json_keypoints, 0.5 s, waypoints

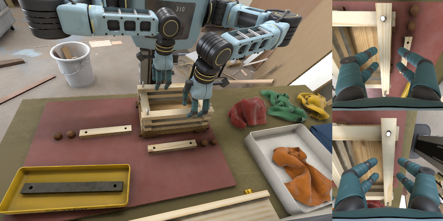R 311 -51 147, 0 0 -100, -100 -3 0, 39, tips 18 -28 131, 19 28 131, -19 27 131, -19 -28 131. L 455 41 146, 0 -1 -100, 100 2 0, 39, tips 19 27 131, 19 -28 131, -19 -28 131, -19 28 131. Base. Camera 790 -162 551, -62 20 -76, 17 98 12
{"right": {"points": [311.3, -50.9, 266.5, 341.0, -50.3, 146.6, 281.9, -52.2, 146.5], "thumb": [18.4, -27.6, 131.0], "index": [18.6, 27.7, 131.3], "middle": [-18.6, 27.2, 131.1], "ring": [-18.6, -27.7, 130.8]}, "left": {"points": [455.0, 41.6, 266.0, 484.9, 41.6, 146.1, 425.8, 40.2, 145.9], "thumb": [18.7, 27.5, 130.8], "index": [18.6, -27.9, 131.1], "middle": [-18.6, -27.8, 131.0], "ring": [-18.6, 27.5, 130.9]}, "base": [0.0, 0.0, 0.000]}

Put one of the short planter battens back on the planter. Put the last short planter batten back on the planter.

{"right": {"points": [360.3, -133.5, 298.2, 390.0, -132.8, 178.2, 330.7, -134.8, 178.2], "thumb": [18.4, -28.0, 131.0], "index": [18.6, 28.5, 131.3], "middle": [-18.6, 27.4, 131.2], "ring": [-18.6, -28.6, 130.7]}, "left": {"points": [528.4, -18.8, 246.3, 558.4, -18.7, 126.4, 499.2, -20.0, 126.2], "thumb": [18.5, 27.9, 130.8], "index": [18.6, -28.0, 131.0], "middle": [-18.6, -28.7, 131.0], "ring": [-18.6, 28.1, 130.8]}, "base": [0.1, 0.0, 0.000]}
